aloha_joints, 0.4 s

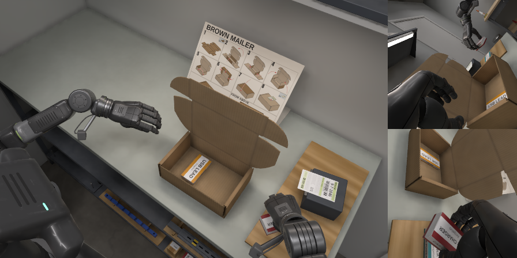R joints 32 76 -30 122 72 -57 -13, 425 -312 992, 24 -18 -96, 66 75 3, 45, tips 15 15 124, 21 75 126, 4 76 125, -13 76 122, -27 73 109. L joints 37 54 -32 107 110 -47 -67, 472 145 1038, 43 -47 -77, -3 84 -54, 32, tips 15 -23 124, 21 -70 126, 4 -71 125, -13 -71 121, -27 -73 110. Torso joints 331. Base. Camera 15 -280 1832, 53 31 -79, 51 -86 1
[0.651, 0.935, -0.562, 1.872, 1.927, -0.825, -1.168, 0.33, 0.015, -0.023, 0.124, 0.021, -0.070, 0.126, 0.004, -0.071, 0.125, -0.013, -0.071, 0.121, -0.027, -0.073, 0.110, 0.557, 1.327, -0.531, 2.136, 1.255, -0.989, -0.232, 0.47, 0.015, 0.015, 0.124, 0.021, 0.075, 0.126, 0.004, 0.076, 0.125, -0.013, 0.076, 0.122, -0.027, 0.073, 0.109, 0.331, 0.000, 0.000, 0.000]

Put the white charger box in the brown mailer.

[0.651, 0.936, -0.562, 1.872, 1.927, -0.826, -1.168, 0.33, 0.015, -0.023, 0.124, 0.021, -0.070, 0.126, 0.004, -0.071, 0.125, -0.013, -0.071, 0.121, -0.027, -0.072, 0.109, 0.833, 0.904, -0.699, 1.964, 1.293, -1.205, -0.536, 0.32, 0.014, 0.027, 0.123, 0.021, 0.069, 0.125, 0.004, 0.074, 0.125, -0.013, 0.075, 0.122, -0.027, 0.073, 0.109, 0.331, 0.000, 0.000, 0.000]
